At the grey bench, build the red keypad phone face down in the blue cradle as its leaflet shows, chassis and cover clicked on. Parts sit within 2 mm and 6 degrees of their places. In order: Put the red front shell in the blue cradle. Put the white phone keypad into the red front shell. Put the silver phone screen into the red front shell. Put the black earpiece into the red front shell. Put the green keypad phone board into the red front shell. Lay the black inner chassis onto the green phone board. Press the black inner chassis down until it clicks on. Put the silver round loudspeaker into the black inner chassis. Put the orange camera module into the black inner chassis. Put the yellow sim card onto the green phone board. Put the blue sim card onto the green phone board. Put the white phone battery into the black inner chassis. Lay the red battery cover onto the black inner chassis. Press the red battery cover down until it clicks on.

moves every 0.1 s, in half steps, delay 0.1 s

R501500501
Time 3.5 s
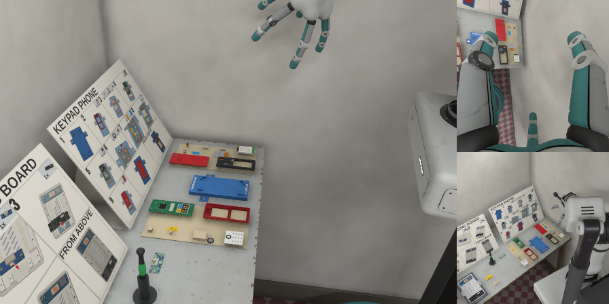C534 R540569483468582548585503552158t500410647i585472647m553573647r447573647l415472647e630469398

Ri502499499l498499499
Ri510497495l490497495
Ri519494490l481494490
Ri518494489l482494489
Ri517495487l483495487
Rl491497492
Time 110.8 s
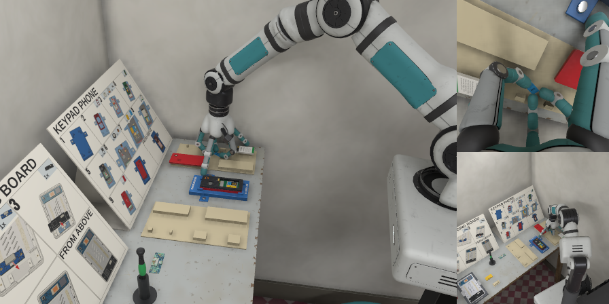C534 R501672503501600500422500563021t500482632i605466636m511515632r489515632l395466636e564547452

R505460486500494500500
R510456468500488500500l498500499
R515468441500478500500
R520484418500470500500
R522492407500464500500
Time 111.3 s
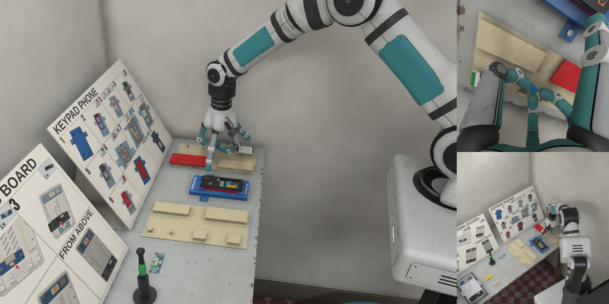C534 R504664494500600500415500552021t500482632i604466636m511515632r489515632l394466635e568536444

R525492407500464500500
R524492411500466500500
R523492415497468500500
R520494427497472500500
R514496443499478499500
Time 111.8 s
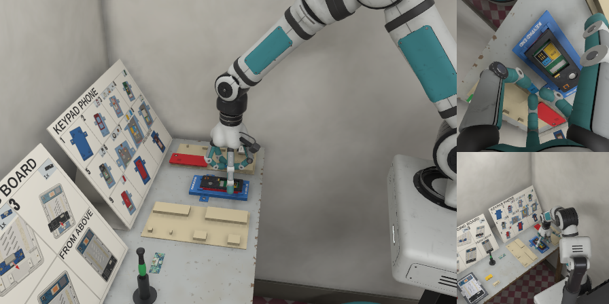C534 R509662471500600500403500525021t500482632i604466636m511515632r489515632l394466636e572528434

R509506463499486499500
R506516481500492500500
R504512496
hold
hold
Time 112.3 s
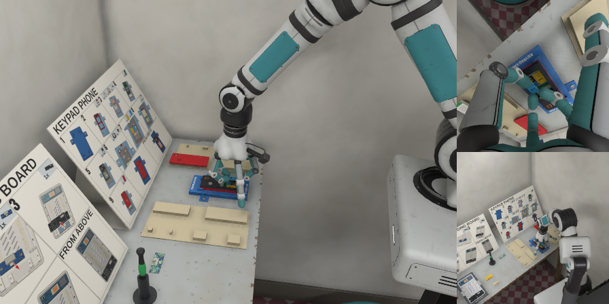C534 R512664462500600501401500512021t500482632i604466636m511515632r489515632l394466636e572526430

hold
R501504499499500501500
R501510499497498500500
R503510500
R501506501
hold
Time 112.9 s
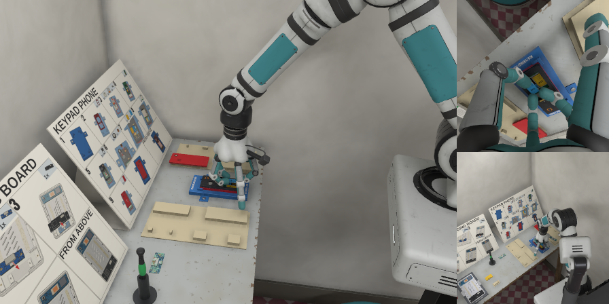C534 R512666462500600499401501511021t500482632i604466636m511515632r489515632l394466636e571527431

hold
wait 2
R501500501501498501500
hold
hold
Rr500499500
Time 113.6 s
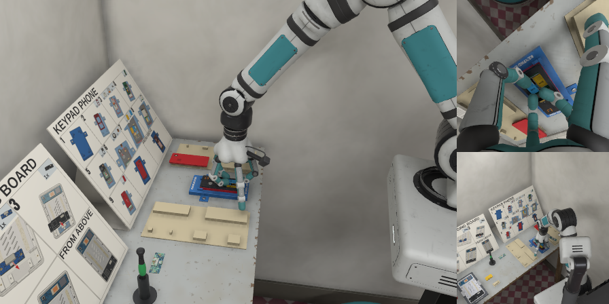C534 R512667462500600500401500511021t500482632i604466636m511515632r489515632l394466636e571527431

Rt500501500m499500500l499500500
R503500500t500499500m500501500r500501500
Rm501501500
Rt500498500r499501500l500500501
Rt500498500m501501500r499502500
Rt500497500m501502500r498503500
Rt500497501
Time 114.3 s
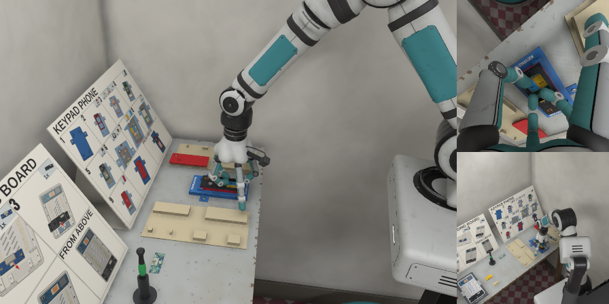C534 R512667462500600500401500511023t500481632i604466636m512516632r489516632l394466635e571527431

Rt500497501m501501500r498502501l499500499
hold
R501496501500502500500t500496501m501501500r498502501
R503476506501506501500t500492501i503499497m503504500r496506501l495498496
R506458514502514504500t500490500i506498495m505507500r495507500l496498497
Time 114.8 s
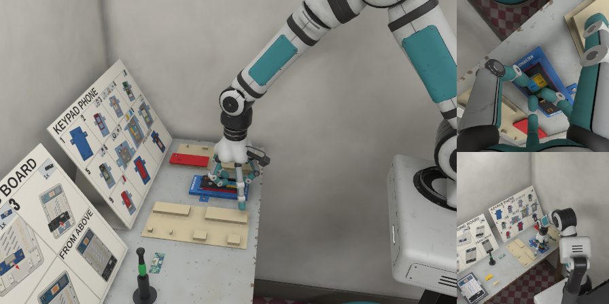C534 R512666462500600500401500512030t500476632i604466636m513518632r486519632l397467638e571527431

R517460532506538508500t500494500i507498495l496498497
R524474551511560515500t500498500r498502500l495498496
R527484560511568518500i502499498
R529486561509568519500t500501500i501500499l496499496
R530484559508568524500l496499496
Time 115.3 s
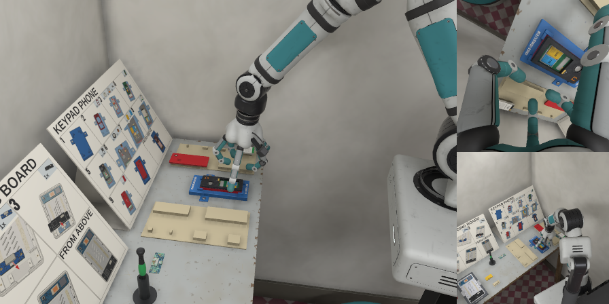C534 R517658476489599511422484560045t500469633i612464630m518524632r482525632l390464632e582521431

R528484558507568525500
R527484560504568528500
R527486560503566530500
R530486559500566530500
R528486558499564531500
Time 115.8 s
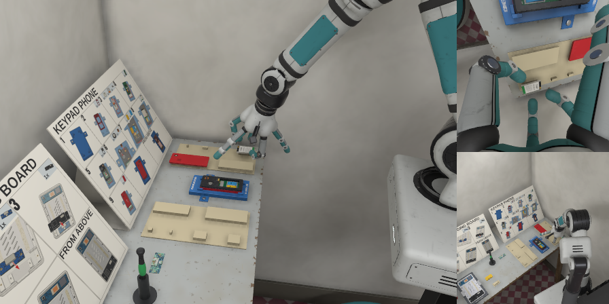C534 R524654493475593526480469593045t500470633i612464630m518524632r482525632l387463629e589518433

R525486553499556531500
R521488543497546527500
R515492525499526516500
R506496508500508506500
hold
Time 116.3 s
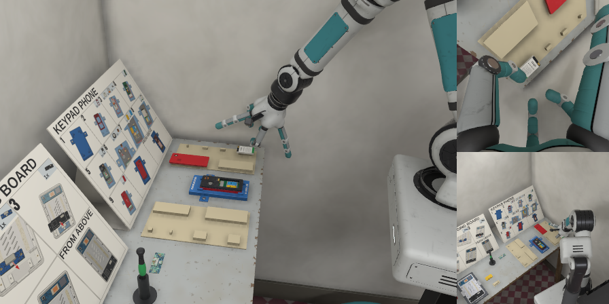C534 R528652502468588534519471594045t500470633i612464630m518524632r482525632l387463629e593517434

R503500500
hold
hold
R494512503492500490500
R489526509485500478500
R487532515483502474500
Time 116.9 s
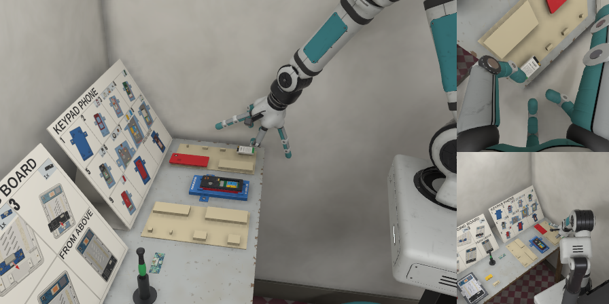C534 R527654503472591530517474595045t500470633i612464630m518524632r482525632l387463629e589520437

R489532515482502475500
R488532513482502475500
R486532512482502475500
R491534510485502478500
R493534507489500485500
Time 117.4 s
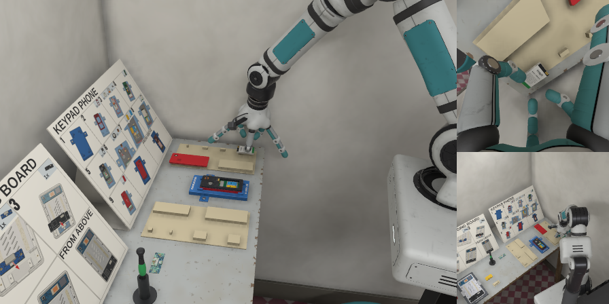C534 R524663506494599516514485598045t500470633i612464630m518524632r482524632l387463629e580529446

R496528504494500492500
R500520500
R501510499
hold
hold
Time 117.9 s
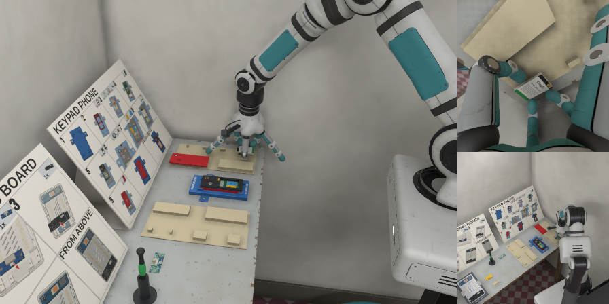C534 R523670507502599510514490599045t500470633i612464630m518524632r482525632l387463629e574536450

Rm499499500r501499500
Rt500503500m497496500r503496500
hold
Rt500503500m497496500r503496500
Rt500505500m497496500r503496500
Rt500505500m497496500r503496500
Rt500501499m500499499r500499499l501500501
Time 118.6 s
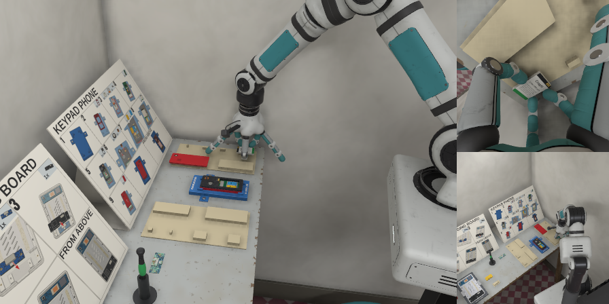C534 R523670507501599510514489599034t500474634i612464630m514520633r486520633l387463629e574535450

Rt500501498i496501503m500499498r500499498l504501504
Ri495501505l505501504
Ri494502505l506502505
Ri495501504
Rl504501503
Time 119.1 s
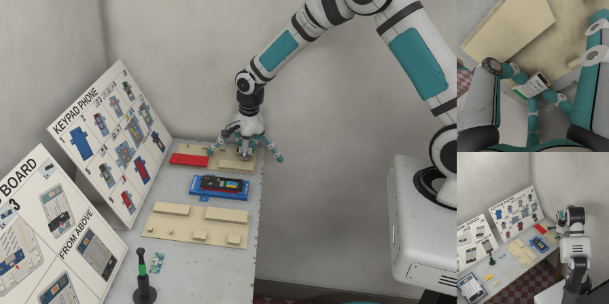C534 R523670507502599510514490599035t500473632i607465634m514520632r486520632l393465634e574535450

hold
R501496501
R503486500i499501501
R500474494
R493470475499500501500
R486474453497500500500
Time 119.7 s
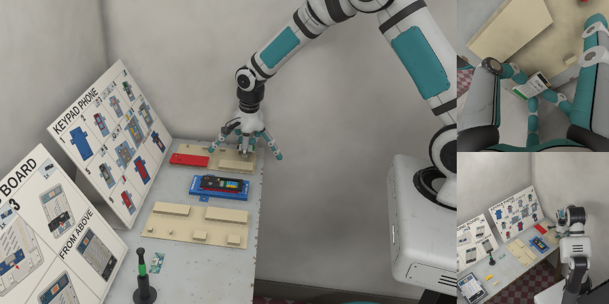C534 R523666506501599510514490599035t500473632i604466636m514520632r486520632l396466636e575534449

R479482427496500499500
R473488411494500500500
R474492404
R474492404496500502500
R473492408494500500500
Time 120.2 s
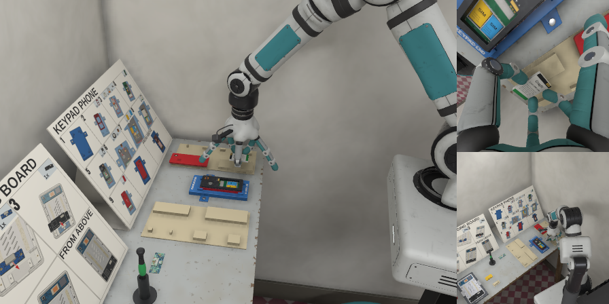C534 R517663484501600507514493599035t500473632i604466637m514520632r486520632l396466636e575528439

R476494413494500500500
R479494425496500502500
R484496440496500502500
R491506462
R495516482
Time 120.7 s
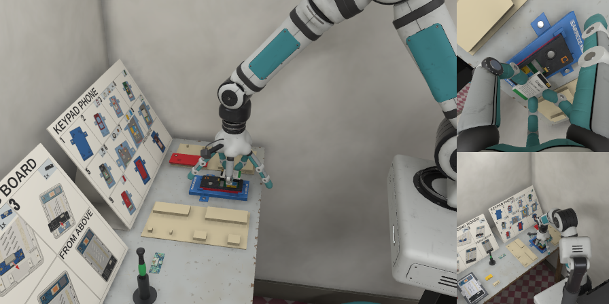C534 R510662463501600504514496599035t500473632i604466637m514520632r486520632l396466636e573525430

R500512494
hold
hold
hold
R500504500
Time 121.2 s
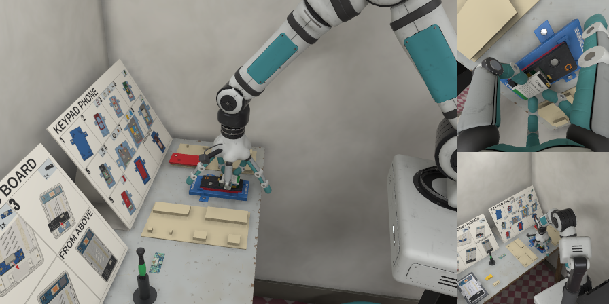C534 R510664462500600503514497599035t500473632i604466637m514520632r486520632l396466636e572526429

R500510500
R500510500m501498500r499498500
R501506501m501499500r499499500
R503502500t500501500m500499500r500499500
R503502500t500499500m500501500r500501500
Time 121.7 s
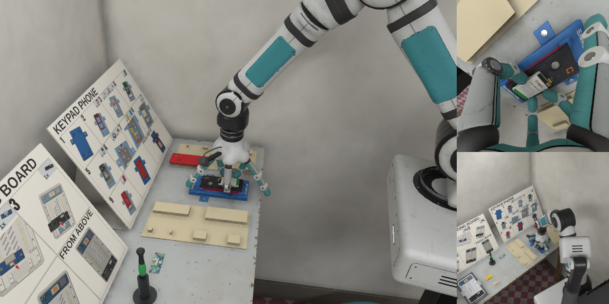C534 R510666462500600503514497599035t500473632i604466637m515520633r485520633l396466636e570528430

hold
R503500500499500499500t500498500
Rt500498501m501501500r499501500
Rt500497501m501502500r499502500
Rt500496501
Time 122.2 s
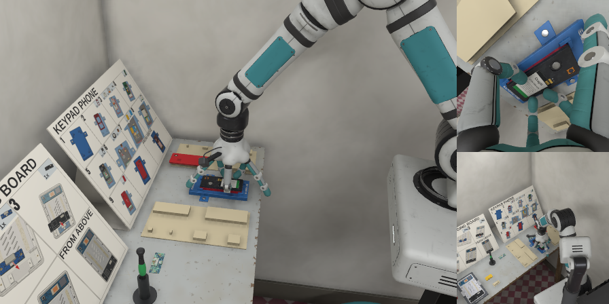C534 R510667462501600502514497599038t500472632i604466637m515522633r484522633l396466636e570528430

hold
Rt500497501
hold
R501496501t500496502m502502500r498502500
R501484501t500491506i504499497m505506504r496505504l496499497
R499470504501494501500t500487510i506498495m506508508r494508508l494498495
R491466513505478507500t500491510i507498494m507509510r493509510l493498495
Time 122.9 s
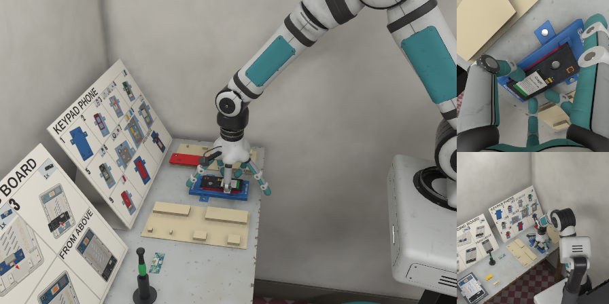C534 R510665462501600502514497599048t500465635i605466636m518525634r482525634l395466636e571527430

R483470525508460510500t500494508i505498495m507509510r493509510l495499496
R479478532509452511500t500494504m507509506r493509506
R478486534510448509500t500492502i502499498m506509503r493509503l499500499
R478490534513448509500t500492500m505507501r495508501
R479490532513448509500t500495500
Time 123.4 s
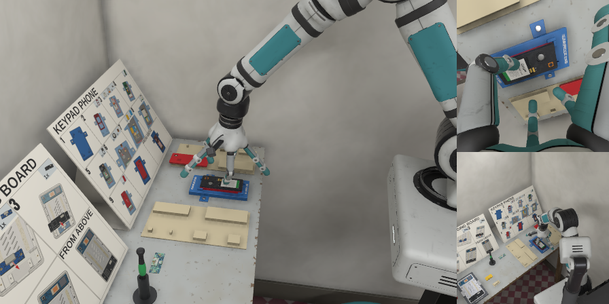C534 R504659470490599509473489596084t500450646i612464629m529541646r470540647l388464630e574525430

R478488531516448509500t500497500
R476488532517450508500r499501500
R478488534519450506500m501501500
R479490532519450506500
R479488532522450506500
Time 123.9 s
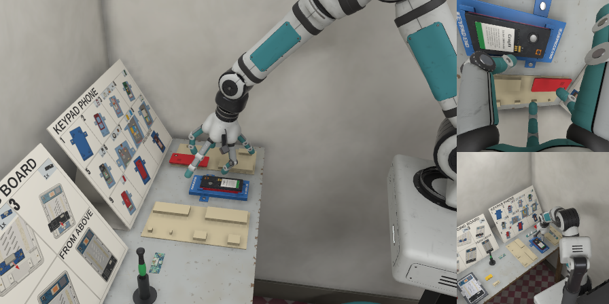C534 R497656478478596515436474572092t500446646i613463629m531544647r468544647l388464630e575525431

R478488534523450504500
R478488534524452503500
R479490532526452504500
R480490528524456503500
R483492525520464502500
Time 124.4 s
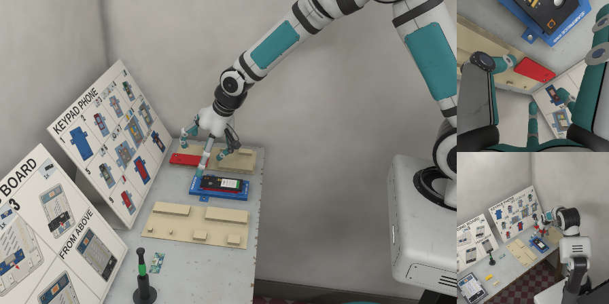C534 R490653487465591523413460528093t500446646i613463629m532544647r468544647l388464630e575526434

R489494515513480501500
hold
hold
R503498500
R501500501499500499500t500498500m501501500r499501500
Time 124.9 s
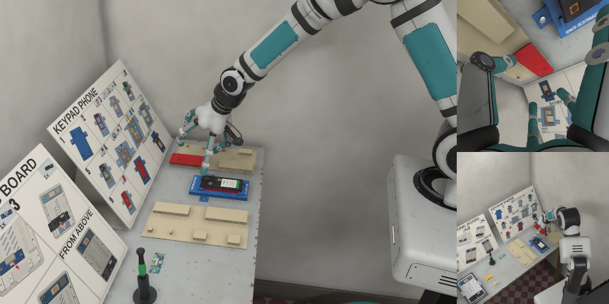C534 R488652491461589525410458508093t500446646i613463629m532544647r468544647l388464630e574527435

R496510502492500488500t500495500m503504500r497504500
R490518505485500478500t500493500m504506500r495506500
R488522505482500473500r496505500
R489524506481500470500t500497500m502503500
R488524505481500470500
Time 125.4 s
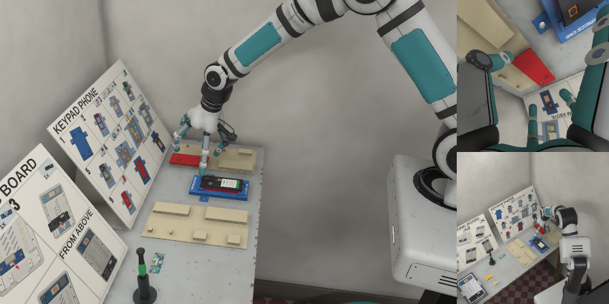C534 R486657491477596515404475512106t500439646i613463629m536549647r464550647l388464630e569532438

R488524505482500473500
R492530503485500475500
R494536503488500481500
R496532502492500490500
R500524500497500497500
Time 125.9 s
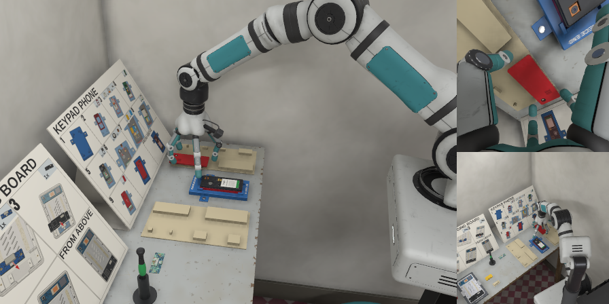C534 R483667492500600500401500514108t500438646i613463629m536550647r464550647l388464630e557550446

R503512500
hold
hold
Rt500502500m499499500r501499500
Rt500505500m497496500r503496500
Rt500505500
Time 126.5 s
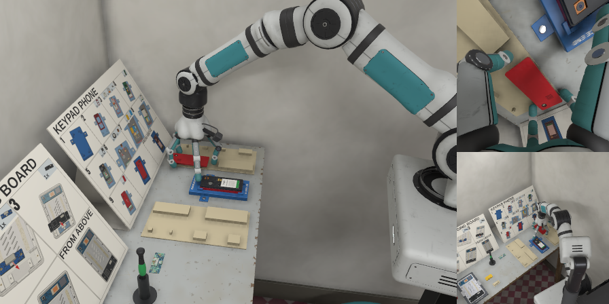C534 R483668492500600500401500514106t500439646i613463629m536550647r464550647l388464630e556551446

Rt500505500m497496500r503496500
Rt500505500m497496500r503496500
Rt500505500m497496500r503496500
Rt500505500m497496500r503496500
Rt500501500m497496500r503496500
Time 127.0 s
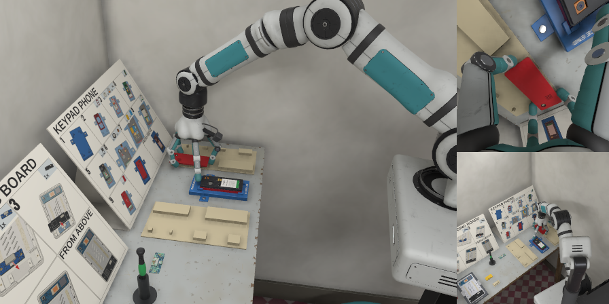C534 R483668492500600500401500514093t500447647i613463629m532544647r467546647l388464630e556551446

Rt500502500i499500501m499498500r501498500l501500501
Ri496501503m499499500l503501503
Ri496501504m499500500l504501504
Ri496501504l504501504
Ri496501503l502501502
Ri499501501l501500500
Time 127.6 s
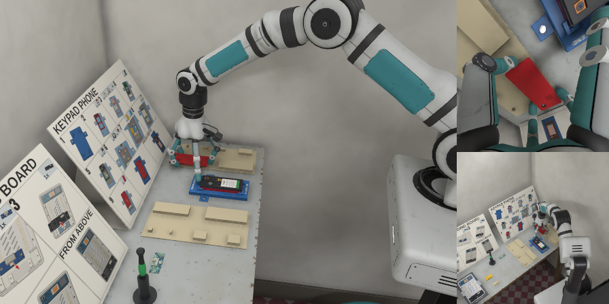C534 R483668492500600500401500514091t500448647i608465634m531543647r467545647l392465634e556551446

Ri500501500l499500499
R501496499i499501501
R501484499
R504472496t500502500m497498500r503498500
R520468478
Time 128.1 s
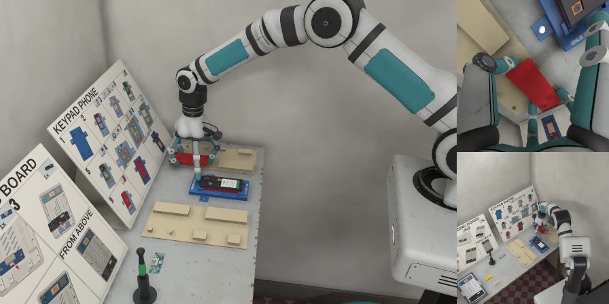C534 R483666492500600500401500514091t500449647i607466635m531543647r467544647l394466635e556550446

R537474456
R552480434m498499499
R561484423500498500500l498499498
R564486420
R563490422
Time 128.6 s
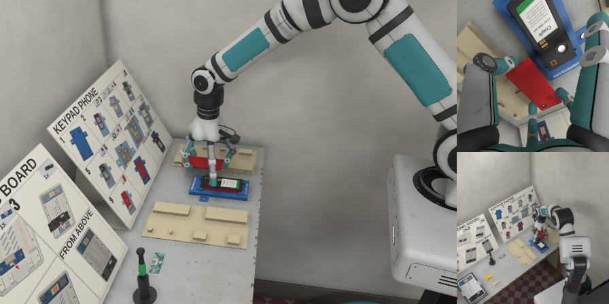C534 R497660474500600500401500513090t500449647i606466635m531543646r467544647l395466636e566533435

R555492433
R544494445499498499500
R529504465
R516514482
R508512494
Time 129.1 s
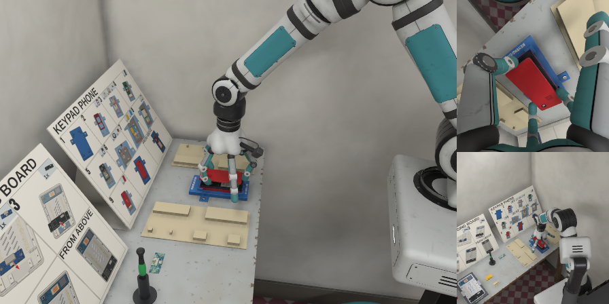C534 R508661461500600500401500512090t500449647i606466635m531543646r467544647l395466636e572526429

hold
hold
R501504501
R500510500501500501500
R500512500
R503508500m498499500r503499500l497499498
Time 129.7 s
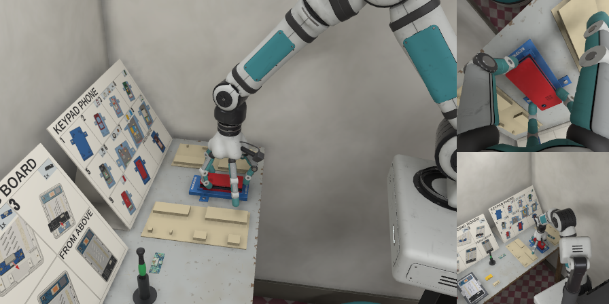C534 R508663461500600500401500512090t500449647i606466635m531543646r467544647l395466636e571527429

R503504500t500501500m499500500r501500500l499500499
R501502501t500499500m500501500r499500500l501500500
R501500501r499501500l501500501
Rt500498500m501501500
Rm501501500r499502500
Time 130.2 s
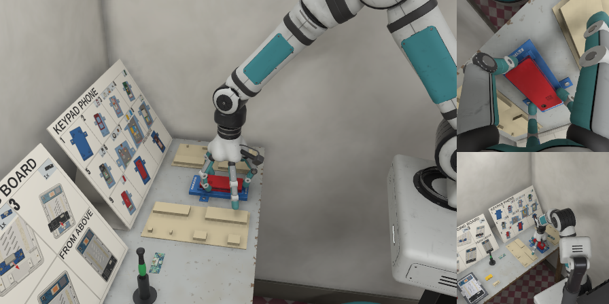C534 R508665461500600501401500512092t500448647i606466635m532543646r467545647l394466636e570527430

Rt500497500m502503500r498503500
Rt500496500m502504500r498504500
Rt500495500i502499498m502503500r499502500l497499498
Ri504498496m501501500l495499496
Ri505498495r501499500
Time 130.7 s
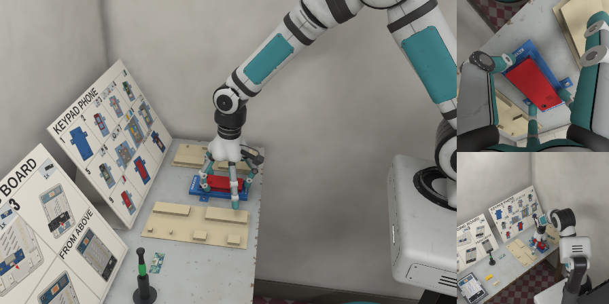C534 R508665461500600501401500512100t500443647i607466634m534547646r465548647l394465635e570527430

R500496500i504498496l496499496
R497482500501500501500i503499498l496498496
R490466502502500504500
R468468506501500514500
R445478510501500523500l496499496
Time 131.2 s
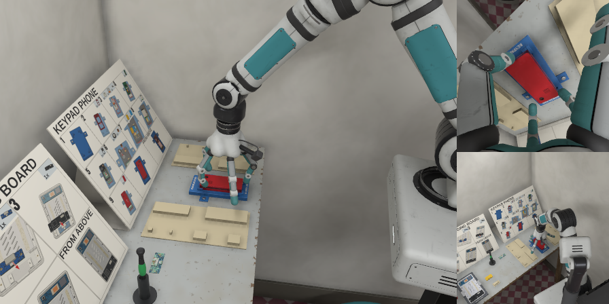C534 R504660461495600501401495512100t500442647i613463629m534547646r465547647l390464632e572526429

R440484510503500524500
R449488508501500523500
R469500504501500517500i500500499
R483512504
R494518500500500503500i501500499
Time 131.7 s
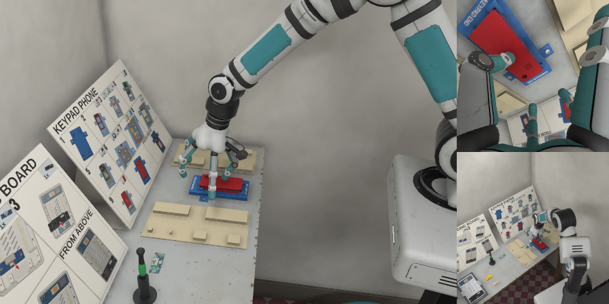C534 R491659463479598503403479512100t500442647i610464632m534547646r465547647l389464631e571527429

R500516500500500503500
R500520500t500501500i502499498
R500524500i504499496
R500524500
R500524500
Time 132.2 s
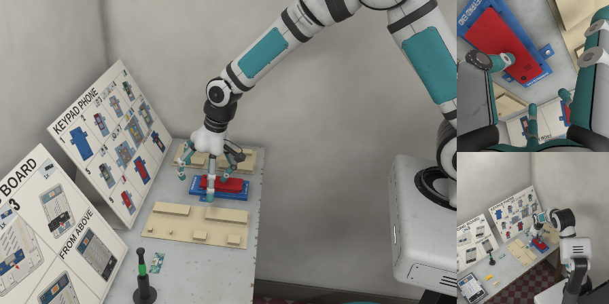C534 R492660463481598503403480512100t500443645i610464632m534547646r465547647l389464631e570528430

Rt500499502
hold
Rt500498503
hold
hold
R499502499t500496502m501501500r500501500
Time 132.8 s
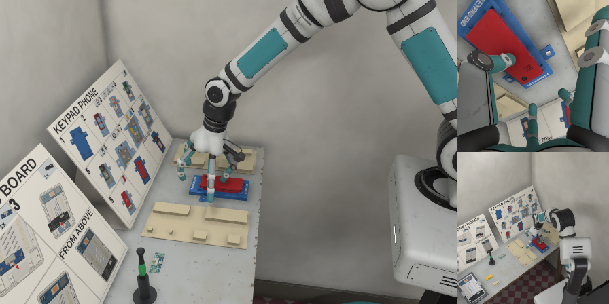C534 R492660463482598503402482513099t500443646i611464631m534547646r465547647l389464631e569528430

R501480499t500492502m503504500r498504500
R519454493506498514500t500488501m504506500r496506500
R540430488511500518500t500493499
R560430481514502521500t500499499m502503500
R571442478515502519500t500502499
